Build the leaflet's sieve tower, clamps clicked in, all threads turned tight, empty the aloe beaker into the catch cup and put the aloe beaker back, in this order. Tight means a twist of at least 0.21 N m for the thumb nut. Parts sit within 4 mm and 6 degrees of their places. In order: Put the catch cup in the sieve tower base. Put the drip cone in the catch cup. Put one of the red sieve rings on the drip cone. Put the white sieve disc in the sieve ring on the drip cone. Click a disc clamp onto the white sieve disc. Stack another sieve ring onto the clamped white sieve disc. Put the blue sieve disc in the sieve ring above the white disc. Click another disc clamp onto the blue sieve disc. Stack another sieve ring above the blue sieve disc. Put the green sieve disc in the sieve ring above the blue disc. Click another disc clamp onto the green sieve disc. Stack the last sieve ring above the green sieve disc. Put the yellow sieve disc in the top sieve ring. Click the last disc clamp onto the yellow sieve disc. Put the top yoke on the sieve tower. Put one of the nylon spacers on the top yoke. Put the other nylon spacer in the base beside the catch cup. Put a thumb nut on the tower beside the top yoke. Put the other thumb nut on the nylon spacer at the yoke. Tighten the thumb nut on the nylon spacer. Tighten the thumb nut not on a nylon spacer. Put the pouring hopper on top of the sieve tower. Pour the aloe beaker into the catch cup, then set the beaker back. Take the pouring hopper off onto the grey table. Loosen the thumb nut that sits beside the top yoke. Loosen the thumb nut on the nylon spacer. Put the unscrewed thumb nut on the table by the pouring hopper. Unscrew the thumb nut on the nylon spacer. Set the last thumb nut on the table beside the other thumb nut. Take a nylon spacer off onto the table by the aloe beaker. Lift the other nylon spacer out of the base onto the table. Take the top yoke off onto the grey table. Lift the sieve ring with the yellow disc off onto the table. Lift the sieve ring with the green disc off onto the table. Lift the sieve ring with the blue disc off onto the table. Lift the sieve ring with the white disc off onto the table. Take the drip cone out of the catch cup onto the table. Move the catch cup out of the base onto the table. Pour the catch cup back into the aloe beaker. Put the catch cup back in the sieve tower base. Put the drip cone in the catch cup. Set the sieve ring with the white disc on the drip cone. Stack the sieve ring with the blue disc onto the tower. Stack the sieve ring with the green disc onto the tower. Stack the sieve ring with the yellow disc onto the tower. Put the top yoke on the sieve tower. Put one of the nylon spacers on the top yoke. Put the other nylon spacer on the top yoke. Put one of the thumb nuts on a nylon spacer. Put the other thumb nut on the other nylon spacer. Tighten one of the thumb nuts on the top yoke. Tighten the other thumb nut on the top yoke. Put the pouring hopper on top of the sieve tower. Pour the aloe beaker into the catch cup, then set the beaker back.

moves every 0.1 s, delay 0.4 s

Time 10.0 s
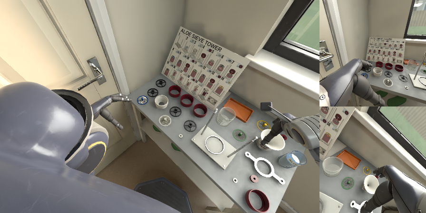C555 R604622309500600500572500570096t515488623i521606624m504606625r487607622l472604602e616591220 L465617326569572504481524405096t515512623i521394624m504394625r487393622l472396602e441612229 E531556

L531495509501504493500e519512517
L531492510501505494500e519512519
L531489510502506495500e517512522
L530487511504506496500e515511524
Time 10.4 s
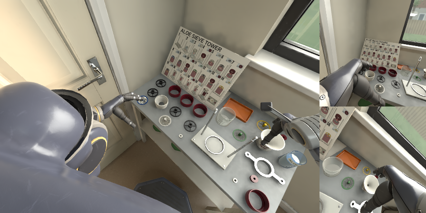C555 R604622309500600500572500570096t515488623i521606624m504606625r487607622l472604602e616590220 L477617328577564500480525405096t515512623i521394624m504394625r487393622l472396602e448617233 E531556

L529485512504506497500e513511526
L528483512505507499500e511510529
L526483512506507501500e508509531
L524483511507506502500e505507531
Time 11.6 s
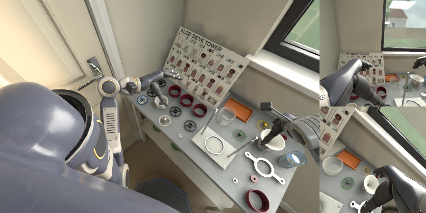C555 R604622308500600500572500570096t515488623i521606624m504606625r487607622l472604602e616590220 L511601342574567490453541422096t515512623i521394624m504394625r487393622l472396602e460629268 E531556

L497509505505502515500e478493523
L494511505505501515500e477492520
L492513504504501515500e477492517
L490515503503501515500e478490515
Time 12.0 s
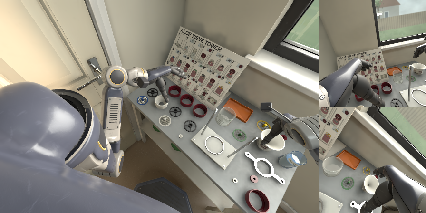C555 R604622308500600500572500570096t515488623i521606624m504606625r487607622l472604602e616590220 L513602346558581493441537428096t515512623i521394624m504394625r487393622l472396602e453628281 E531556

L488516503502500515500e478490513
L486516502502499514500e479490511
L485515502502499513500e480490509
L485514501501500512500e481490507
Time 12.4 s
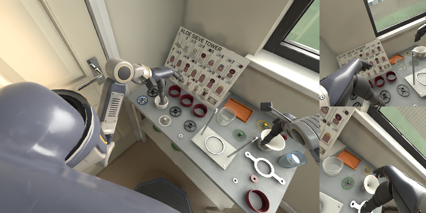C555 R604622308500600500572500570096t515488623i521606624m504606625r487607622l472604602e616590220 L510608348538593497432526432096t515512623i521394624m504394625r487393622l472396602e443625289 E531556

L486513501501500511500e483490506
L486512500501499510500e486492504
L488510500500499508500e488493503
L490508500500499506500e490494503
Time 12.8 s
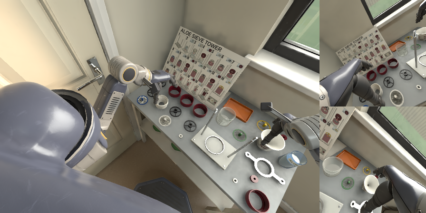C555 R604622308500600500572500570096t515488623i521606624m504606625r487607622l472604602e616590220 L503615349518598499428513431096t515512623i521394624m504394625r487393622l472396602e434621293 E531556

L492506499500500505500e493496502
L494504499500500503500e495497502
hold
hold
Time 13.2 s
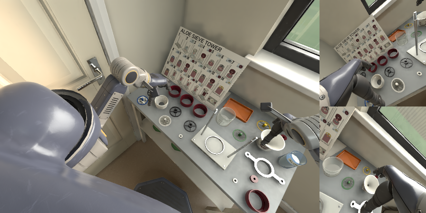C555 R604622308500600500572500570096t515488623i521606624m504606625r487607622l472604602e616591220 L497620350504600500428503431096t515512623i521394624m504394625r487393622l472396602e428618295 E531556

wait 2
E499500
E484498
E455495
E421491
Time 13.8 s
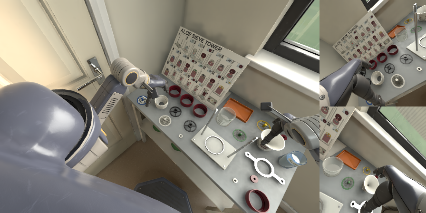C555 R604622308500600500572500570096t515488623i521606624m504606625r487607622l472604602e616590220 L495622350500600500428500430096t515512623i521394624m504394625r487393622l472396602e425616295 E531556

E396488
E389487
E401488
E432492
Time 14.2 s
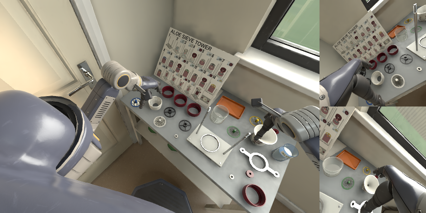C554 R596622319500600500564500577096t515488623i521606624m504606625r487607622l472604602e617591232 L483622349500600500436500423096t515512623i521394624m504394625r487393622l472396602e419616287 E525555

hold
hold
hold
hold
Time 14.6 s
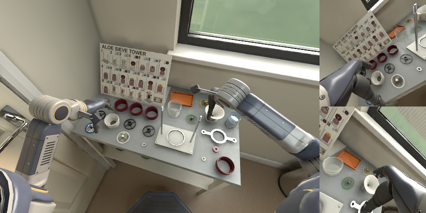C551 R549623351500600500524500597096t515488623i521606624m504606625r487607622l472604602e606591282 L435623330500600500475500403096t515512623i521394624m504394625r487393622l472396602e404617246 E500552

hold
hold
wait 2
Ri501500500r500487501l500497502
Ri502500500m501500500r500460494l502476507
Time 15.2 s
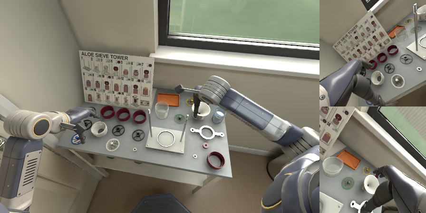C551 R540623355500600500516500599096t515488623i521606624m504606625r487607622l472604602e602592291 L427623324500600500483500401096t515512623i521394624m504394625r487393622l472396602e404617238 E495552

Rm502500500r502439468l506444494
Ri502500500m502500500r503448451l507438465
Rr502474452l505460454
Rr501495473l502489463
Rr500500490l500500487
Rl501500497
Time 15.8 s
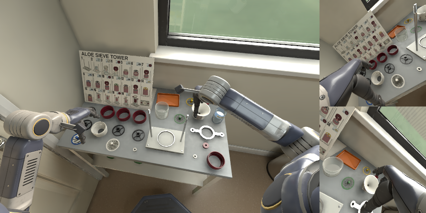C551 R540623355500600500516500599096t515488623i523606624m505606625r488554605l475563606e602592291 L427623324500600500483500401096t515512623i521394624m504394625r487393622l472396602e404617238 E495552

Rr500500499l501500498
Rl501500498 Li501500500r500513502l500503502
Li502500500m501500500r501546492l502524507
Rl500501499 Lm502500500r502561468l506556494
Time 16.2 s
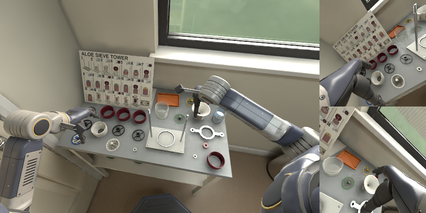C551 R540623355500600500516500599096t515488623i524605624m506606625r490540567l479538562e602592291 L427623324500600500483500401096t515512623i521394624m504394625r487393622l472396602e404617238 E495552

Li502500500r502551450l507562465
Lr501521455l505540454
Lr501505474l502511463
Ll500500487
Rt500502501i500497501m500498500 Lt500499501i500503501m500502500r501501496l500498494
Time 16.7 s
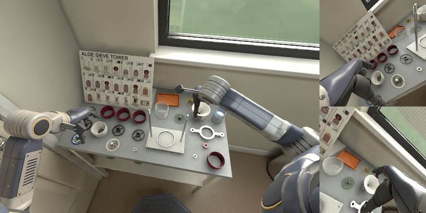C551 R540623355500600500516500599096t515488623i524605624m506606625r490540566l479538560e602592291 L427623324500600500483500401096t515512623i523394624m505394625r488448604l475437606e404617238 E495552

R497500500500498500500t500505501i500495501m500495500 L499503501t500495501i500505501m500505500
R493501502500495500500t500504501 L498508505500501501500t500496501r500500499
R487502505500491500500t500504501m500499500 L495518511500503501500t500494501m500501500
R481504508500487500500t500501500m500498500 L492527518500505500500t500498501m500502500
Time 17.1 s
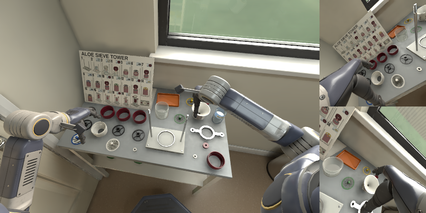C551 R540623355500600500516500599096t515488623i524605624m506606625r490540566l479539560e602592291 L427623324500600500483500401096t515512623i524395624m506394625r490460567l479462562e404617238 E495552

R477505510501484500500t500501500 L490534523500506500500
R475507510501482500500 L489537525500507500500
R475508510500481500500e494495510 L489536525501507500500
R475509509500481501500e494495510 L490533523501506500500
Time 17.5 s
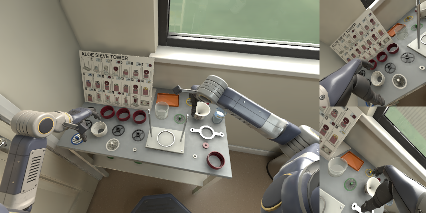C551 R535624357501600500506500600094t515493624i524600625m506602625r490540566l479539560e601591292 L426629328500600500480500402093t515506624i524400625m506398625r490460566l478461559e404618238 E495552

R476510509500482501500e492497510 L492526517501505501500
R477512509500482501500e491499510 L495517511501503501500
R477513509501482500500e491498510 L498508506
R478514509501482500500
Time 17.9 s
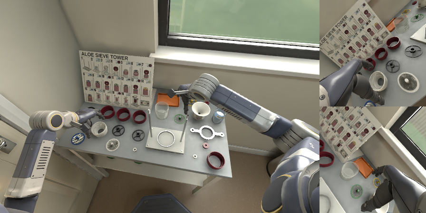C551 R525628362501600500479500598092t515493624i524600625m506601625r490540566l479539560e598590296 L421645338500600499471499404092t515507625i524400625m506400625r490460566l478461559e405618241 E495552

R479514509501482501500 L500499499
R479515508500482501500
R480515508500483500500
R481515508501483500500
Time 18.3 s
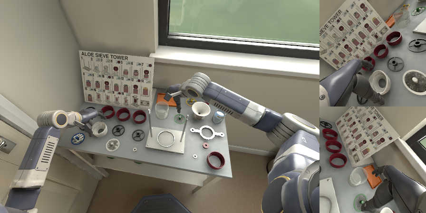C551 R514633366501600500453500588092t515493624i524600625m506601625r490540566l479539560e594589301 L419652343499600500467499406092t515507625i524400625m506400625r490460566l478461559e404617244 E495552

R485512506501486501500
R490508503500491501500
R495503501500495500500
hold
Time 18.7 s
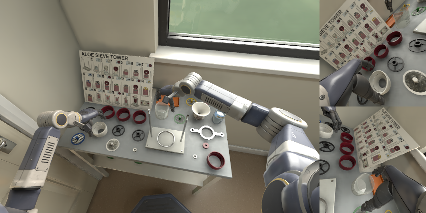C551 R505640370501600500431501573092t515493624i524600625m506601625r490540566l479539560e588589306 L419651343499600500467500406092t515506625i524400625m506400625r490460566l478461559e404617244 E495552

hold
hold
R500500499
hold
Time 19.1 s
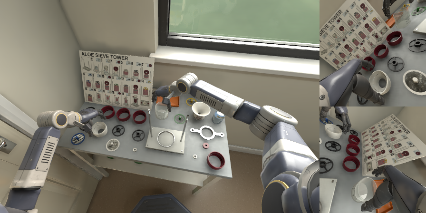C551 R501643372500600500423500563092t515493624i524600625m506601625r490540566l479539560e583589308 L419651343499600500467500406092t515506625i524400625m506400625r490460566l478461559e404617244 E495552

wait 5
L501499499
hold
hold
R501508498
R501516498e499505498
R501518498e498506498
R501515498e498506497
R500509498
